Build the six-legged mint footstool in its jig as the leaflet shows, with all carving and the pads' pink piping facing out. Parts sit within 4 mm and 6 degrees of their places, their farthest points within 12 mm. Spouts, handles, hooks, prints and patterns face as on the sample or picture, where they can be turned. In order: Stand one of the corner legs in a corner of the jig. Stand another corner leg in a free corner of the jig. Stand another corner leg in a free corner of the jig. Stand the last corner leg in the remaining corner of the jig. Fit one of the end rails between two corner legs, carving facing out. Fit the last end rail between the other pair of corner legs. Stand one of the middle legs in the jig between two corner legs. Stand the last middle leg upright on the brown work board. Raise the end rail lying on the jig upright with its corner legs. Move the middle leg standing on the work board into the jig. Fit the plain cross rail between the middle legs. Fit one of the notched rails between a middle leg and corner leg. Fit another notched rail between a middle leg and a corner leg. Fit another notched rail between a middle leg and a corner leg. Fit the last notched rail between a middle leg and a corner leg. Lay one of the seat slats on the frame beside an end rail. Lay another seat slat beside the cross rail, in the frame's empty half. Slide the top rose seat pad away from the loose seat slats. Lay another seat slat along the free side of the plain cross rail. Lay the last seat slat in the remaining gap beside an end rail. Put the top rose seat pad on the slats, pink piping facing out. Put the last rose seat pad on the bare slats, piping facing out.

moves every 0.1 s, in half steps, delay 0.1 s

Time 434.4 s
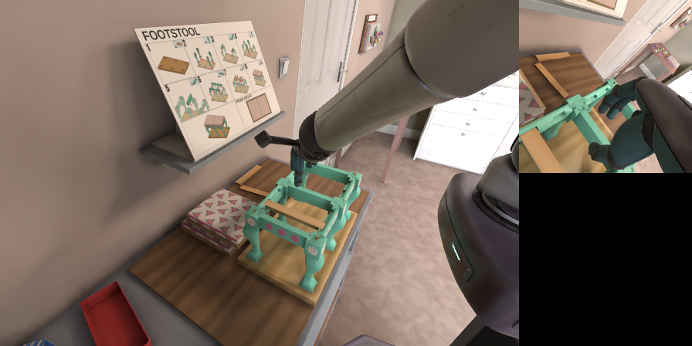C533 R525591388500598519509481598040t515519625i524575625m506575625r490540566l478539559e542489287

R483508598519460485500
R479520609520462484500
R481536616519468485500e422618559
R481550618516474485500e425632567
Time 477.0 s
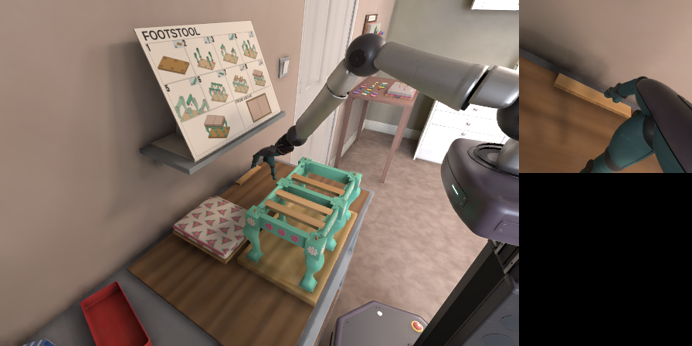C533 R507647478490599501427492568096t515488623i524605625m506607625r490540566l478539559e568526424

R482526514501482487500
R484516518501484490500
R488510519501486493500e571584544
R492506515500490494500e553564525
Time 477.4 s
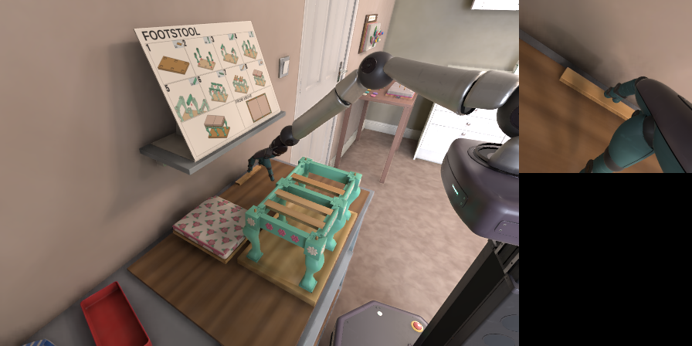C533 R504653481499600500419499558096t515488623i524605625m506607625r490540566l478539559e583537437

Re526538510
hold
hold
hold
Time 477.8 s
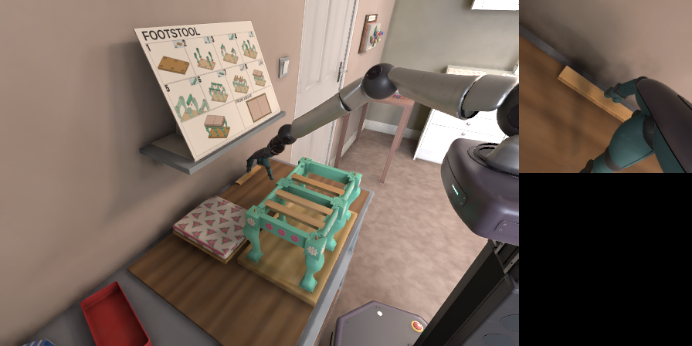C533 R503653483501600499417501555096t515488623i524605625m506607625r490540566l478539559e589545440

hold
hold
R501498496
R500498494
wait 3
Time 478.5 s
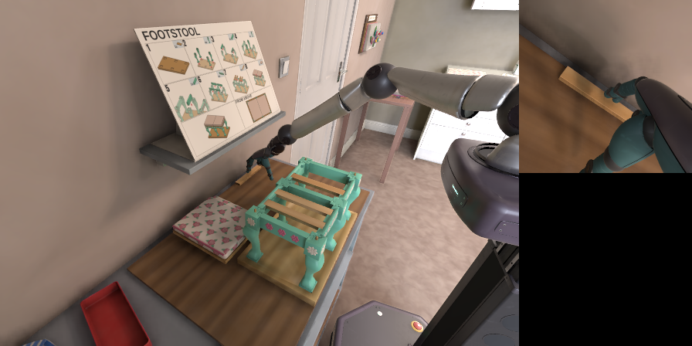C533 R503653482500600499417501555096t515488623i524605625m506607625r490540566l478539559e589545440

R492502503501500501500
R481504509
R475508512501498501500
R478508512
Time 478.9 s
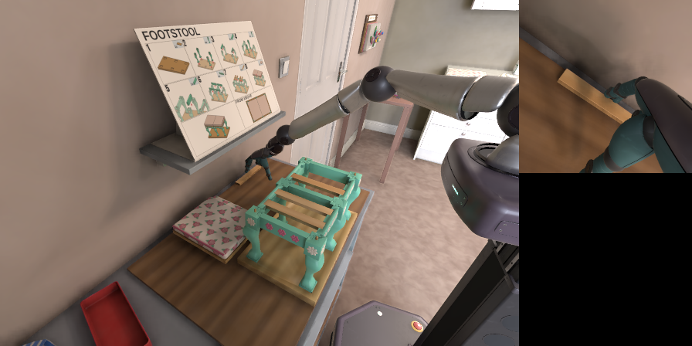C533 R501654483500600500417500555096t515488623i524605625m506607625r490540566l478539559e588547439

R488514508
R494516503
R500514500
R501506499
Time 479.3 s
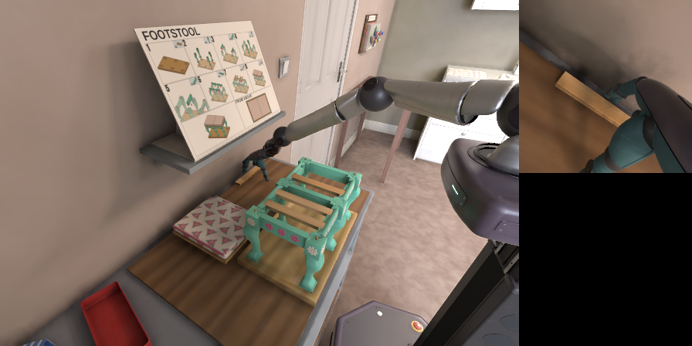C533 R498657485500600500416500555096t515488623i524605625m506607625r490540566l478539559e587554438

hold
Rt500501500i500499500m500499500
Rt500506502i500497501m500497501
R501498499t500503501i500499500m500496500
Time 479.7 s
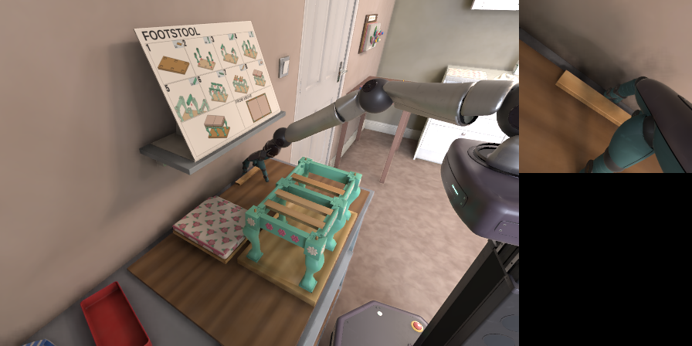C533 R498657485500600500416500555096t515488623i524603625m506606625r490540566l478539559e587555438

Rm500497500
Rt500502500i500499499m500496499
Rt500506501i500502499m500499500
Rt500512502i500499500m500496500r500501498l501500498
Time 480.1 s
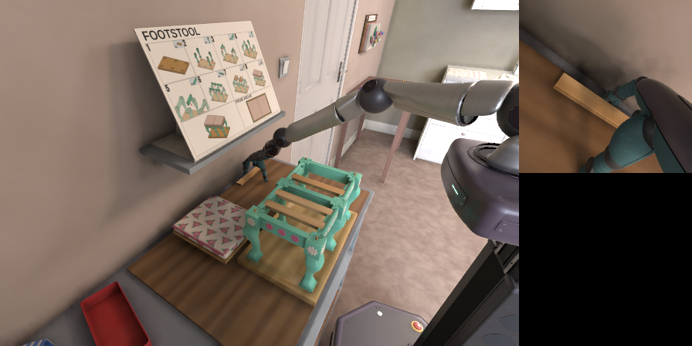C533 R498657485500600500416500555092t515492624i523598627m506601625r490540566l478539559e587555438

Rt500518502i500496500m500493501r500500497
Rt500499499i501503498m500496500r500500501l500500501
Rt500494499i501509498m500499500r500500502
Rt500497499i500507498m500498500r500500501l500500501
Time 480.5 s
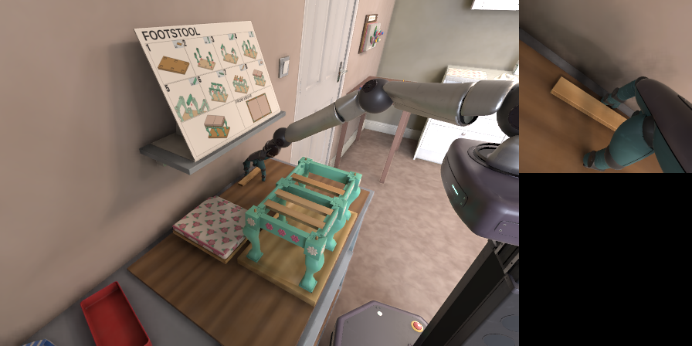C533 R498657485500600500416500555077t515503626i523593628m506596625r490540565l479539559e587555438

Rt500509501i500501500m500495500r500500497l500500497
Rt500501500i500502499m500498500r499500500l501500500
Rt500497499i501503498r500500501l500500501
hold
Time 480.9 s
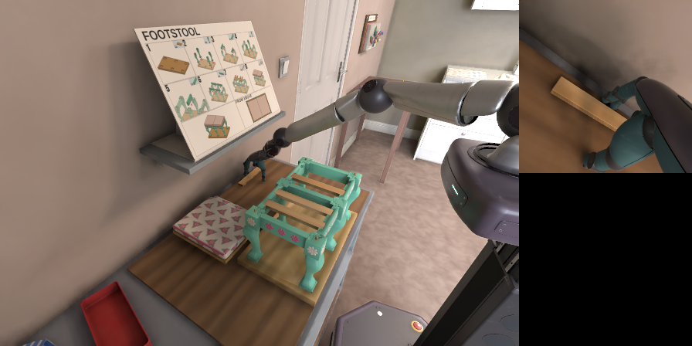C533 R498657485500600500416500555076t515503626i523596627m506593625r490540565l479539558e587555438

Ri500503498l500500501
Ri500504498
Ri500504498
Rt500504500i500507498m500498500
Rt500511501i500504499m500495500r500500498l500500498
Rt500499500i501504498m500501500r499500500l501500500
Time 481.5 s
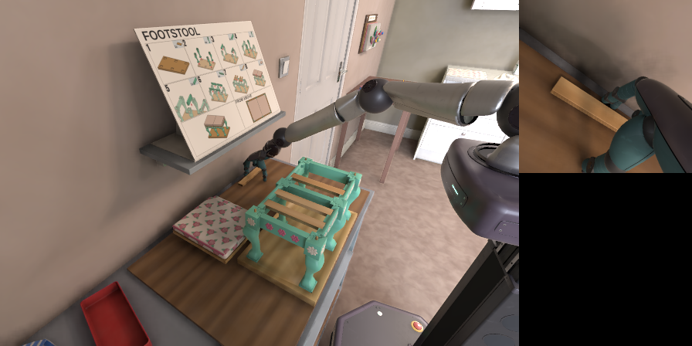C533 R498657485500600500416500555080t515500624i523596627m506594625r490540566l479539560e587555438

Rr500500501
Rt500496500i501496499m500501500r500500501l500500501
Ri500496498m500498500
hold
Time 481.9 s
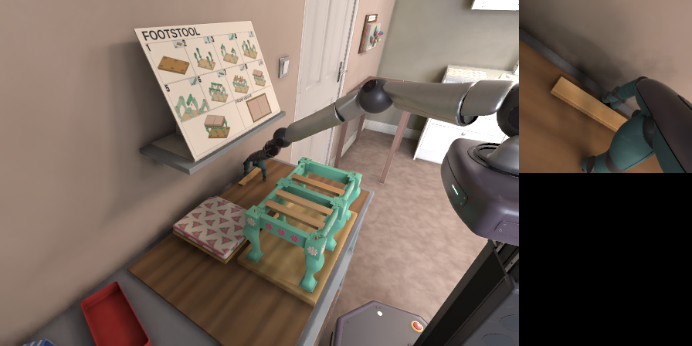C533 R498657485500600500416500555080t515501625i524596627m506594625r490540566l479539559e587555438

Rt500504500i500507499m500498500
Rt500511500i500504501m500495500r500500497l500500498
Rt500499500i500497500m500499500r499500500l501500500
Rt500504501i500490500m500497500r500500499l501500499
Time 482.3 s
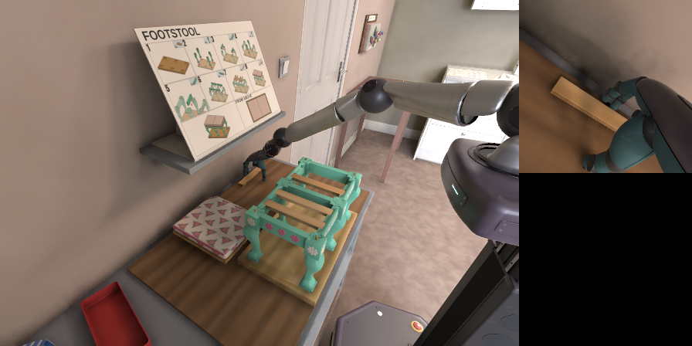C533 R498657485500600500416500555074t515505625i524598626m506591625r490540566l478539559e587555438

Rt500494499i500499499m500503500r500500502l500500501
Rt500500499i500498499m500499500
Ri500501500m500498500r500500501
Ri500498500m500499500
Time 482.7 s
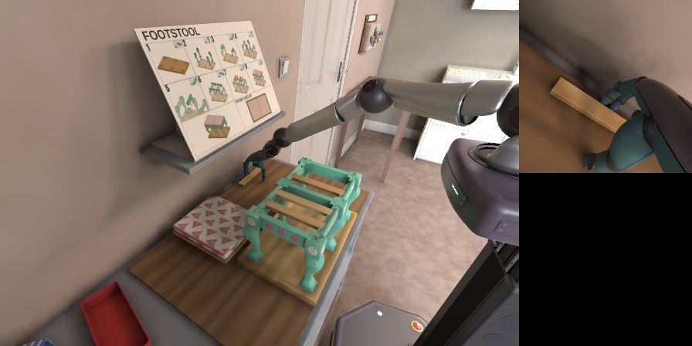C533 R498657485500600500416500555072t515504625i524592626m506591625r490540566l478539559e587555438

Ri500499500
Rt500502500i500496500m500498500
Rt500505500i500499500m500497500r500500499
Rt500502500i500497500r500501500
Rt500507500i500497500m500497499r500500499
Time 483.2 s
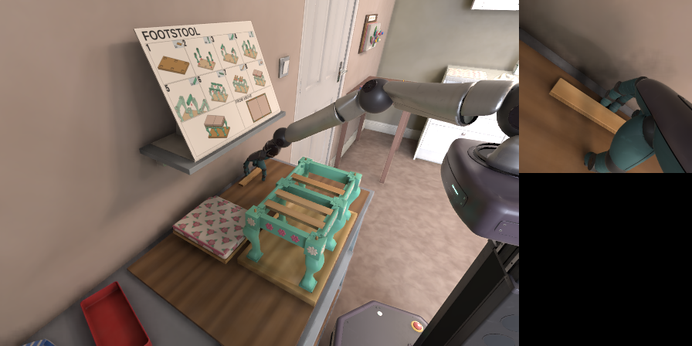C533 R498657485500600500416500555065t515508624i524588626m506587625r490540566l478539559e587555438

Rt500502500i500496500m500497500r500500501
Rt500505500i500499500r500499500
Rt500502500i500496500m500496500
Rt500503500i500498500m500498500
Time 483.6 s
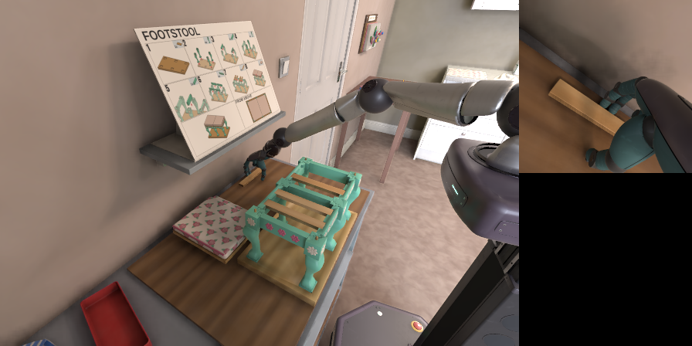C533 R498657485500600500416500555058t515512624i524585625m506584625r490540566l478539559e587555438

Rt500509499i500495499m500495499r500501498l501500498
Rt500502500i500499500m500499500r500501500l501500500
Rt500507500i500496500m500495500r500501498l501500499
Rt500501500i500498500m500499500r500500501l500500501
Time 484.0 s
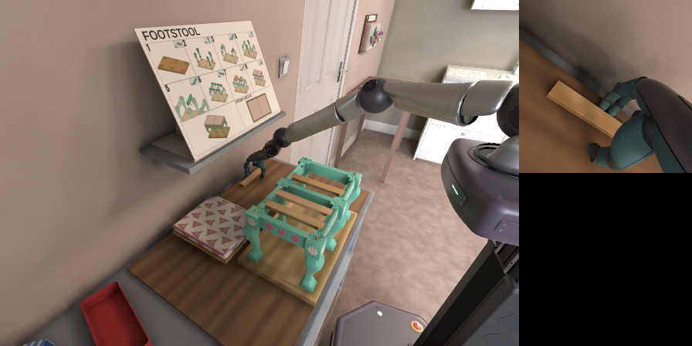C533 R498657485500600500416500555049t515517624i524581625m506580625r490540565l479539559e587555438

Rt500507500i500496500m500497500r500500499l500500499
R501500499t501512498i500493499m500494499r500500497l500500497
Rt501515497i499491499m500492498r500500497l501500497
Rt500498500i500499500m501499500r500500502l500500502
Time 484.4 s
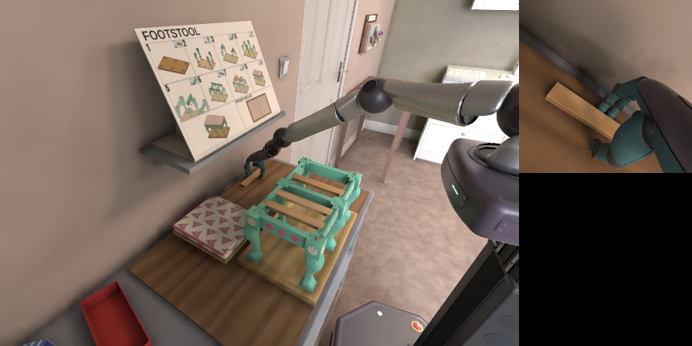C533 R498657485500600500416500555038t515524624i524577625m506577625r490540564l479539558e587555438

Rt499489502i500502501m501502501r500500502l500500502
Rt499491502i501502501m500503502r500500503l500500503
Ri500498501m500498501
Rt500503500i500495500m500495500
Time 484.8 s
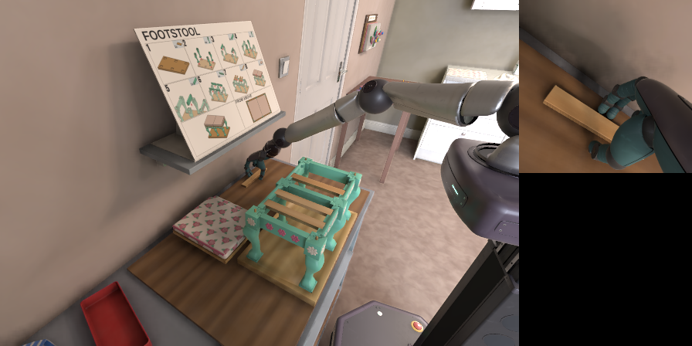C533 R498658485500600500416500555039t515521624i524575625m506575625r490540565l479539559e587555437

Rm500495500
R503500497t500506499m500498499
Rt501511498i500495499m500496499r500500498l500500498
Rt500503500i500495500m500495500r500500501l501500500
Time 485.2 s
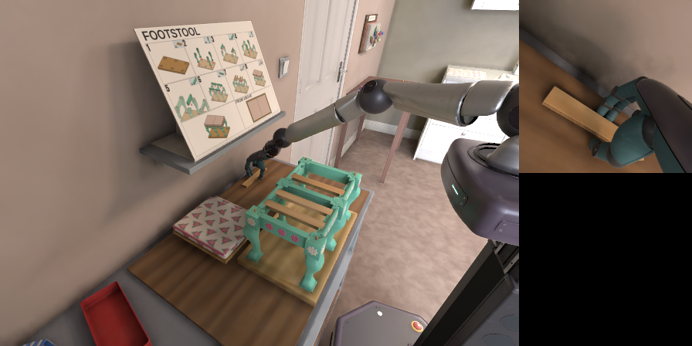C533 R498658485500600500416500555031t515524624i524570625m506571625r490540566l479539560e587555437

Rt500501501i500495500m500496501r500500501l500500501
R500498497t499497501i500501500m500501500l500500501
Rt500506499i500499499m500500499r500500499l500500499
Rt501512497i499496499m500496498r500500497l500500497
Rt502517495i499491498m500491497l501500497
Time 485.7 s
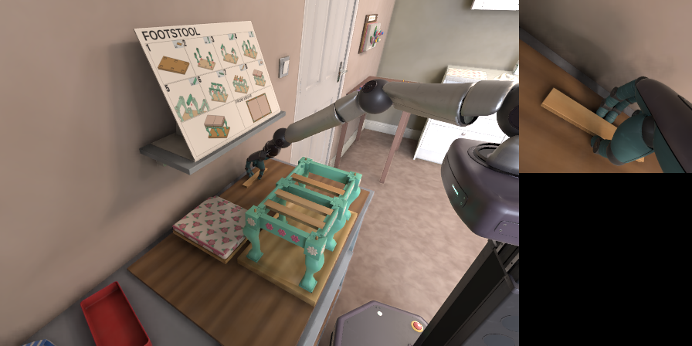C533 R498658485500600500416500555025t515528624i524568625m506568625r490540566l479539559e587555437

Rt501514496i499491498r500500497
Ri499491498r500500497l501501497
hold
Rt501514496r500500497
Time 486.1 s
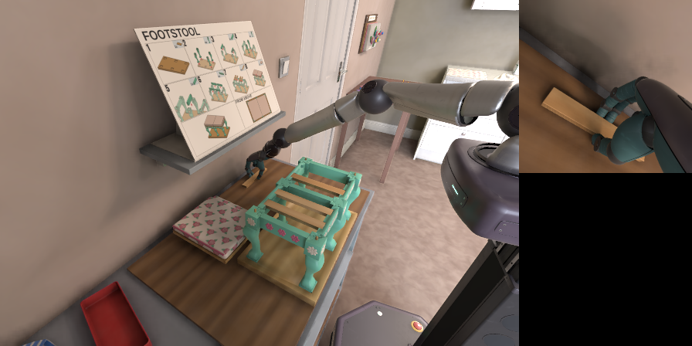C533 R498658485500600500416500555021t515531624i524566625m507567625r490540562l479539556e587555437

Rm499493498r500500497l500500498
hold
Rr500501497l500500498
hold
hold
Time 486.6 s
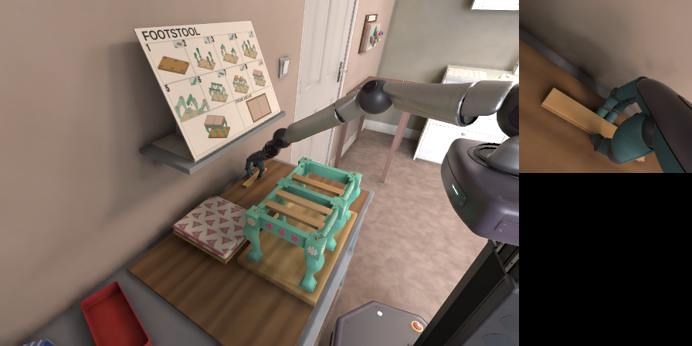C533 R498658485500600500416500555021t515531624i523566625m506566625r491540559l479540553e587555437

R503498500r499501499l500501499
hold
hold
Rr500501499l500501499
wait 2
R512484490t501512496i499493498m500494498r500501500
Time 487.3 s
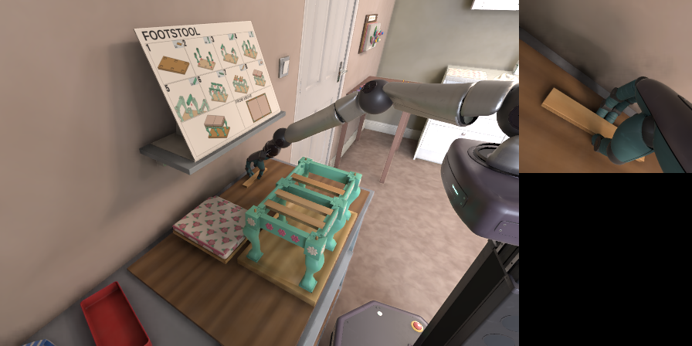C533 R498658485500600500416500555021t515530624i523566625m506566625r490542556l478542551e587556437

R523470483501500501500t501510497i499494498m500495498
R536456476505496507500t500506498i500496499m500497499
R543452471505490513500
R544456470505488518500
